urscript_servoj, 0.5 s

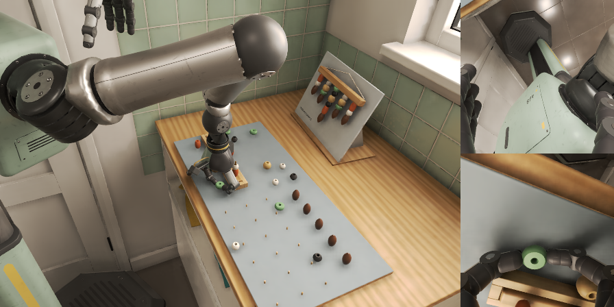R joints -59 132 29 125 -49 -3 66, 402 -304 11, 1 -1 -100, 2 100 -1, 22, tips 0 -23 128, 23 101 130, 0 16 129, -23 102 129. L joints 162 -12 -95 82 -65 84 -127, 226 -169 480, -22 3 -98, -82 -55 17, 126, tips 0 76 145, 23 -74 147, 0 -74 147, -23 -74 147. Torso joints 755. Camera -141 -803 728, 60 50 -63, 65 -76 1
servoj([-1.0365, 2.3073, 0.5041, 2.1855, -0.8468, -0.0607, 1.1544]) # right
rq_move(210) # right
set_thumb([0.000, -0.023, 0.128]) # right
set_index([0.023, 0.101, 0.130]) # right
set_middle([0.000, 0.016, 0.129]) # right
set_ring([-0.023, 0.102, 0.129]) # right
servoj([2.8215, -0.2045, -1.6562, 1.4277, -1.1376, 1.4735, -2.2084]) # left
rq_move(0) # left
set_thumb([0.000, 0.076, 0.145]) # left
set_index([0.023, -0.074, 0.147]) # left
set_middle([0.000, -0.074, 0.147]) # left
set_ring([-0.023, -0.074, 0.147]) # left
set_torso([0.755])

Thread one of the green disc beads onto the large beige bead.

servoj([-0.9378, 2.2857, 0.5015, 2.2282, -0.8952, -0.0021, 1.1308]) # right
rq_move(242) # right
set_thumb([0.000, -0.021, 0.127]) # right
set_index([0.023, 0.090, 0.139]) # right
set_middle([0.000, 0.009, 0.127]) # right
set_ring([-0.023, 0.090, 0.139]) # right
servoj([2.8225, -0.2021, -1.6538, 1.4297, -1.1389, 1.4731, -2.2075]) # left
